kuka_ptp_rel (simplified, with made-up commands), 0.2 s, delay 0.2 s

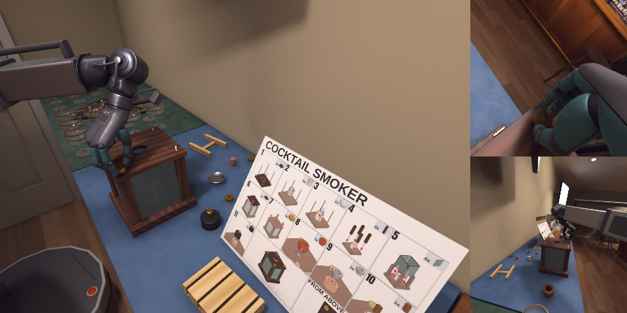R joints 57 96 189 -35 -110 108, 307 -587 1081, 0 -1 -100, -99 -13 0, 20, tips 15 29 122, 24 65 122, 5 63 123, -8 28 65, -17 31 57. Torso joints 706. Base. Camera 71 -1134 1457, 64 52 -56, 61 -79 -2

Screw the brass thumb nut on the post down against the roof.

PTP_REL {A1 -0.31, A2 0.27, A3 -31.4, A4 -1.44, A5 9.48, A6 -13.32}
GRIP(21.9)
SET_thumb({thumb_x -0.5, thumb_y -5.1, thumb_z 1.5})
SET_index({index_x 0.5, index_y 2.5, index_z 0.5})
SET_middle({middle_x 0.0, middle_y 3.0, middle_z 1.0})
SET_ring({ring_x 0.1, ring_y -0.1, ring_z 0.3})
